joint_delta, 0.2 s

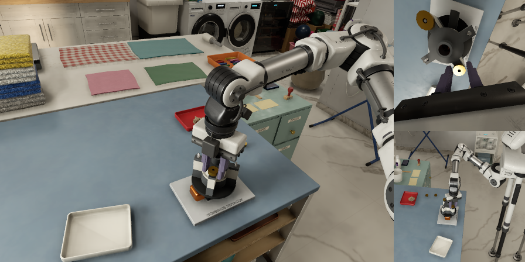R joints 31 111 -85 127 -70 82 154, 548 215 143, -1 0 -100, -86 -50 1, 33. Torso joints 678. Base. Camera 189 476 582, 70 -40 -60, -45 -89 7

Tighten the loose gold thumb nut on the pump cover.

R498485507499492514385500 B500500500
